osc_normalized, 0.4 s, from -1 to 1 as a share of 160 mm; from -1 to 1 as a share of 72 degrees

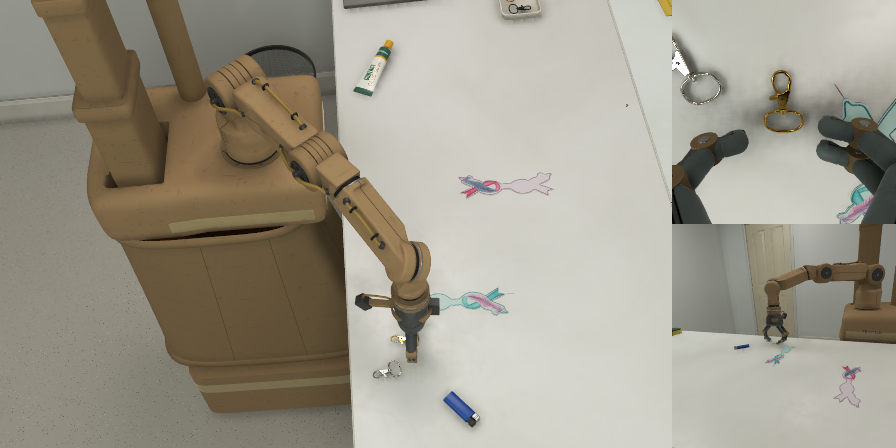R 323 -367 15, 3 -4 -100, 14 99 -4, 44, tips 0 -31 109, 10 28 109, -10 28 109. Camera 285 -999 1310, -5 56 -83, 100 -4 -9

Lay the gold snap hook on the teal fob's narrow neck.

[-0.001, -0.002, -0.041, 0.000, 0.000, 0.000, 0.16, 0.000, -0.014, -0.007, 0.000, 0.034, 0.008, 0.000, 0.034, 0.008]
